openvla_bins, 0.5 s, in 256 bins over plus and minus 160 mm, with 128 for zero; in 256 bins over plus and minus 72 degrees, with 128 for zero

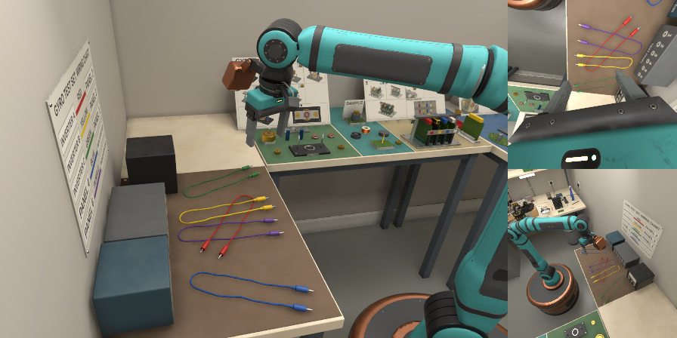R 29 -79 886, -12 78 62, -80 29 -52, 81. Base. Camera 663, 4 -86 -51

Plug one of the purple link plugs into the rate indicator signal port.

127 164 157 136 179 159 93 128 128 128
